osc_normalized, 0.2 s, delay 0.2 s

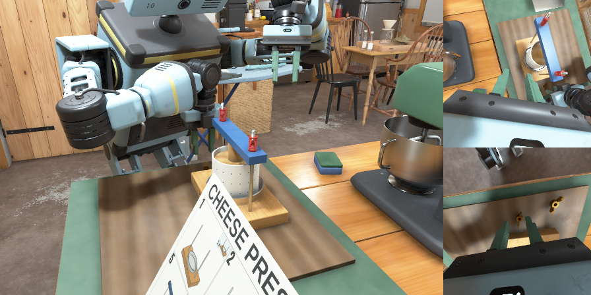R 365 -59 77, 0 -1 -100, 27 96 -1, 34. L 535 62 288, 35 -36 -86, -73 -68 -1, 34. Base. Camera 1060 -555 476, -71 57 -42, 63 78 0

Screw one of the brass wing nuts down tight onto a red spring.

[0.015, 0.012, -0.065, 0.013, 0.005, 0.003, 0.37, 0.000, 0.000, 0.000, 0.000, 0.000, 0.000, 0.37, 0.000, 0.000, 0.000]
